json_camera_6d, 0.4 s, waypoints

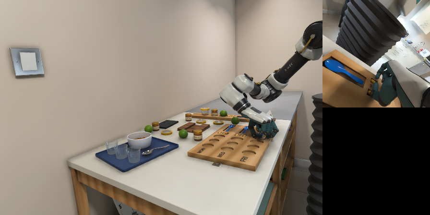R 407 126 794, 17 98 8, 75 -7 -66, 4, tips 18 33 104, 19 60 109, 7 44 65, -10 43 57, -22 41 52. Base. Camera 316, -7 -98 -18
{"arm": {"position": [0.407, 0.126, 0.794], "rotation": [0.641, -0.174, 0.748, 0.749, -0.071, -0.658], "gripper": 0.004, "thumb": [0.018, 0.033, 0.104], "index": [0.019, 0.060, 0.109], "middle": [0.007, 0.044, 0.065], "ring": [-0.010, 0.043, 0.057], "little": [-0.022, 0.041, 0.052]}, "base": [0.000, 0.000, 0.000]}

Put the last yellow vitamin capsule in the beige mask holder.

{"arm": {"position": [0.400, 0.118, 0.793], "rotation": [0.690, -0.178, 0.702, 0.704, -0.058, -0.708], "gripper": 0.008, "thumb": [0.017, 0.030, 0.106], "index": [0.019, 0.057, 0.108], "middle": [0.006, 0.044, 0.070], "ring": [-0.010, 0.042, 0.062], "little": [-0.021, 0.040, 0.056]}, "base": [0.000, 0.000, 0.000]}
